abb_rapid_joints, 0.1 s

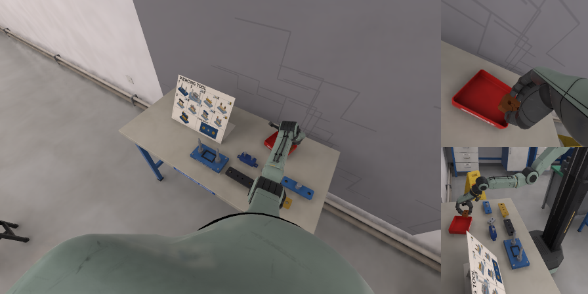R joints -3 37 56 -18 -60 31, 816 -1 897, 0 0 -100, 92 -40 0, 34, tips 20 29 149, 30 82 150, 8 82 149, -13 51 67. Torso joints 742. Base. Camera 97 36 1713, 51 29 -81, 49 -87 0
MoveAbsJ [-2.9,36.6,55.7,-18.4,-59.6,31.3], vmax, fine, tool0;
g_MoveTo 33.9;
Set_thumb [19.5,28.9,148.6];
Set_index [30.1,81.7,149.6];
Set_middle [8.0,82.0,149.5];
Set_ring [-13.4,51.0,67.2];
Set_torso [742.0];
Set_base [0.0,0.0,0.0];

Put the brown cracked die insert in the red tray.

MoveAbsJ [-2.9,36.0,57.2,-18.2,-60.4,31.0], vmax, fine, tool0;
g_MoveTo 19.4;
Set_thumb [22.6,59.3,139.3];
Set_index [28.4,64.7,144.7];
Set_middle [7.8,67.9,144.4];
Set_ring [-13.4,51.1,67.1];
Set_base [32.0,0.6,2.3];
